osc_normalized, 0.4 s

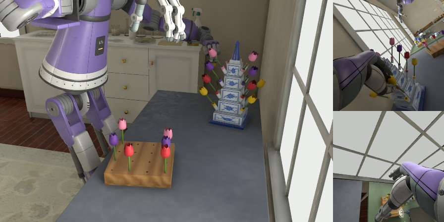R 538 -430 526, 0 0 -100, 97 -26 0, 96, tips 15 -12 123, 21 106 124, 4 106 125, -13 107 122. L 332 473 231, 41 -44 -80, -48 64 -60, 21, tips 15 -28 125, 24 -64 126, 7 -65 125, -10 -41 64. Base. Camera 836 -944 622, -43 81 -40, 88 47 1

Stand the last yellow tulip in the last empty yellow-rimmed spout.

[0.000, 0.000, 0.000, 0.000, 0.000, 0.000, -1.00, 0.000, 0.000, 0.000, 0.000, 0.000, 0.000, 0.000, 0.000, 0.000, 0.000, 0.000, 0.000, 0.089, -0.014, -0.152, -0.019, -0.001, 0.007, 0.61, 0.000, 0.000, 0.000, 0.000, 0.000, 0.000, 0.000, 0.000, 0.000, 0.000, 0.000, 0.000, 0.000, 0.000, 0.000]
